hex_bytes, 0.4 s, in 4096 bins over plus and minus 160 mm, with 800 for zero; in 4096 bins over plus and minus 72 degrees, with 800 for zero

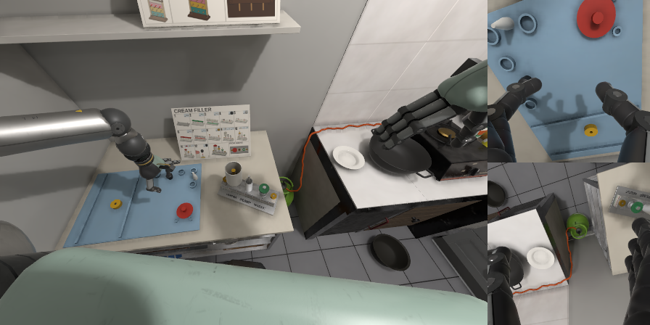R 376 244 245, 0 100 0, -99 0 10, 126, tips 0 -75 145, 23 74 147, 0 74 147, -23 74 147. L -339 595 346, 1 100 1, -23 2 -97, 60, tips 0 40 145, 23 -102 129, 0 -38 147, -23 -103 129. Base. Camera 1604, 0 80 60, 100 0 0

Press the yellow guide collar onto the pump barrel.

8028047FE80080080000080080080080080080080080080080080080037F9778D97FE7FA7C785A800800800800800800800800800800800800800800800
